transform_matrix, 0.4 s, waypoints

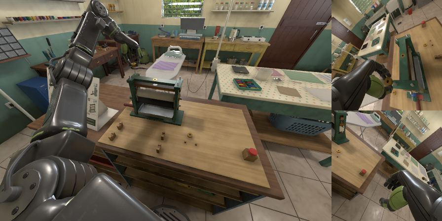R 351 -325 344, 0 0 -100, 97 26 0, 34, tips 15 22 125, 21 72 125, 4 71 125, -12 72 121, -27 74 109. L 524 492 321, -1 0 -100, -71 71 1, 20, tips 14 -29 124, 24 -64 125, 6 -65 125, -10 -43 56, -22 -42 51. Base. Head 30 42. Camera 94 45 527, 64 37 -67, 50 -86 0
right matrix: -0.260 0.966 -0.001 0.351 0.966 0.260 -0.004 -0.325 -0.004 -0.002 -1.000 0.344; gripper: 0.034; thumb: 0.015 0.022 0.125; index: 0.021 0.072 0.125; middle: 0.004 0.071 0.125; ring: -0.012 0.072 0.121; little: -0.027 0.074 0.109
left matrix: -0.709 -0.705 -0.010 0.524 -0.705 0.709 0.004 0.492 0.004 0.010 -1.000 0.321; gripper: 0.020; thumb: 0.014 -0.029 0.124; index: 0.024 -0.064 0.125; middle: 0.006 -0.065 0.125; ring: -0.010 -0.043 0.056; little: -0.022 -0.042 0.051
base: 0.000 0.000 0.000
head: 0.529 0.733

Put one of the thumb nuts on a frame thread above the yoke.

right matrix: -0.260 0.966 -0.002 0.351 0.966 0.260 -0.002 -0.329 -0.002 -0.003 -1.000 0.343
left matrix: -0.709 -0.705 -0.019 0.523 -0.705 0.709 0.000 0.489 0.013 0.014 -1.000 0.309; gripper: 0.005; thumb: 0.015 -0.037 0.122; index: 0.023 -0.057 0.123; middle: 0.006 -0.062 0.124; little: -0.021 -0.041 0.051
head: 0.531 0.733
